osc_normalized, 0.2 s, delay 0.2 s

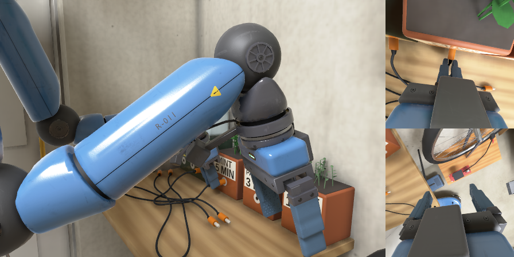R 531 -223 184, 30 0 -95, 0 -100 0, 94. L 589 296 45, 35 10 -93, 28 -96 0, 11. Base. Camera 308 -591 396, 24 95 -20, 97 -24 0

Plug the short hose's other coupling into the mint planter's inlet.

[0.002, 0.001, -0.001, 0.000, 0.000, 0.000, -1.00, -0.032, -0.010, -0.001, 0.000, 0.000, 0.000, 0.78, 0.000, 0.000, 0.000]
